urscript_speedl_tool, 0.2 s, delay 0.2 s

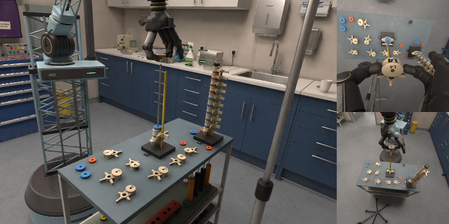R -21 131 932, 10 99 6, 63 -11 77, 45, tips 0 -36 158, 30 95 176, 0 32 160, -30 95 176. Camera 557, 2 36 93, 100 -6 0

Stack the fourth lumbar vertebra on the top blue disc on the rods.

speedl(in_tool([0.001, -0.002, 0.002, 0.00, 0.00, 0.00]), a=5)
rq_move(205)
set_thumb([0.000, 0.000, 0.000])
set_index([0.000, 0.000, 0.000])
set_middle([0.000, 0.000, 0.000])
set_ring([0.000, 0.000, 0.000])
